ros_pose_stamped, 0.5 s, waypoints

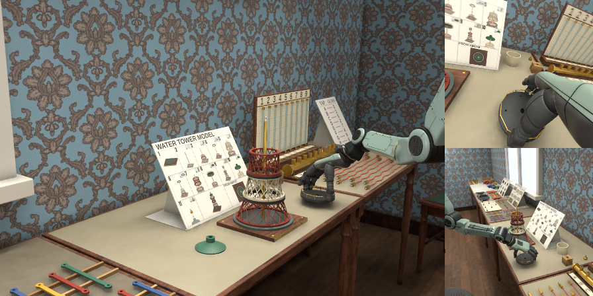R 630 -297 811, 14 30 -94, 91 -41 0, 115, tips 9 0 149, 30 148 138, 6 134 148, -16 132 143. Base. Camera -58 1256 1348, 57 -79 -22, -81 -59 1
pose: {position: {x: 0.6302, y: -0.2972, z: 0.8111}, orientation: {x: -0.828, y: -0.535, z: -0.141, w: 0.088}}
gripper: {position: 0.1152}
thumb: {thumb_x: 0.0095, thumb_y: -0.0003, thumb_z: 0.1489}
index: {index_x: 0.0297, index_y: 0.1479, index_z: 0.1377}
middle: {middle_x: 0.0057, middle_y: 0.1341, middle_z: 0.1484}
ring: {ring_x: -0.0164, ring_y: 0.1324, ring_z: 0.1434}
base: {forward: 0.0000, left: 0.0000, turn_left: 0.000}

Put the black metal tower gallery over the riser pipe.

pose: {position: {x: 0.6457, y: -0.2133, z: 0.9855}, orientation: {x: -0.827, y: -0.538, z: -0.141, w: 0.087}}
gripper: {position: 0.1071}
thumb: {thumb_x: 0.0066, thumb_y: 0.0254, thumb_z: 0.1501}
index: {index_x: 0.0296, index_y: 0.1479, index_z: 0.1377}
middle: {middle_x: 0.0075, middle_y: 0.1225, middle_z: 0.1504}
ring: {ring_x: -0.0157, ring_y: 0.1190, ring_z: 0.1473}
base: {forward: -0.0001, left: 0.0000, turn_left: 0.000}
